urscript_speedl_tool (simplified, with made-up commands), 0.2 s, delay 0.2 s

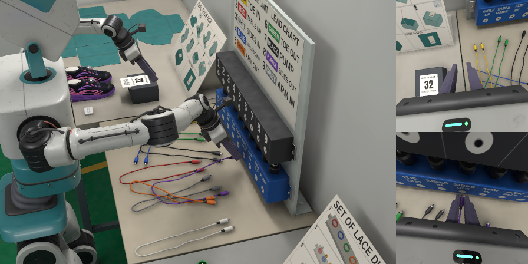R 106 1125 1428, 50 86 13, 26 0 -97, 13. L -193 1026 1792, 49 86 13, 27 0 -96, 27. Base. Camera 2047, -1 58 81, 100 2 0

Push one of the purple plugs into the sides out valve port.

right: speedl(in_tool([0.004, 0.000, 0.001, 0.00, 0.00, 0.00]), a=5)
right: rq_move(255)
left: speedl(in_tool([0.000, 0.000, 0.000, 0.00, 0.00, 0.00]), a=5)
left: rq_move(201)
set_base([-0.002, 0.000, 0.00])
